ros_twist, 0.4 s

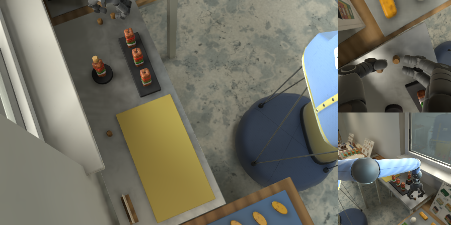R 822 -495 30, 0 -1 -100, -95 30 0, 35, tips 0 -29 158, 15 29 160, -15 29 160. Base. Camera 717 325 1342, -4 -28 -96, -99 15 0

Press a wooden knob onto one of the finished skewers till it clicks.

twist: {linear: {x: 0.000, y: 0.001, z: -0.056}, angular: {x: 0.00, y: 0.00, z: 0.00}}
gripper: {position: 0.030}
thumb: {thumb_x: 0.000, thumb_y: 0.001, thumb_z: -0.002}
index: {index_x: 0.000, index_y: -0.007, index_z: -0.002}
middle: {middle_x: 0.000, middle_y: -0.007, middle_z: -0.002}
cmd_vel: {linear: {x: 0.000, y: 0.000}, angular: {z: 0.000}}
